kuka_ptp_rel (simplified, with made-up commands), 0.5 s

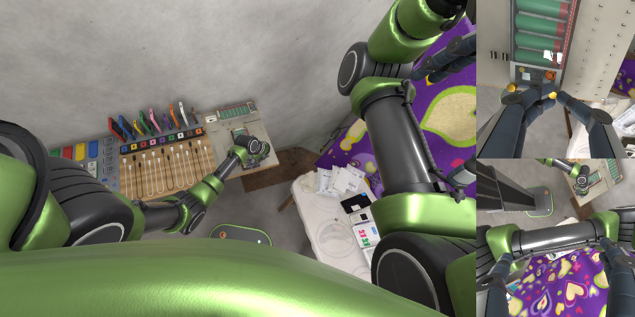R joints -3 76 130 -2 114 2, 271 -206 1622, 0 0 -100, 100 0 0, 126, tips 0 -75 146, 12 74 147, -12 74 147. L joints -26 7 76 28 -51 134, 498 -22 902, 1 -1 -100, 51 -86 1, 1, tips 0 9 145, 12 -10 147, -12 -7 146. Torso joints 832. Base. Head 10 66. Camera 93 10 1814, 40 7 -91, 17 -99 0

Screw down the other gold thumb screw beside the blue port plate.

R: PTP_REL {A1 -0.02, A2 0.08, A3 0.10, A4 -0.01, A5 -0.15, A6 0.02}
L: PTP_REL {A1 2.52, A2 10.13, A3 -13.78, A4 6.88, A5 -31.65, A6 -46.42}
L: GRIP(0.0)
L: SET_thumb({thumb_x 0.0, thumb_y -2.2, thumb_z -1.3})
L: SET_index({index_x 0.0, index_y 1.3, index_z -1.0})
L: SET_middle({middle_x 0.0, middle_y 2.1, middle_z -1.2})
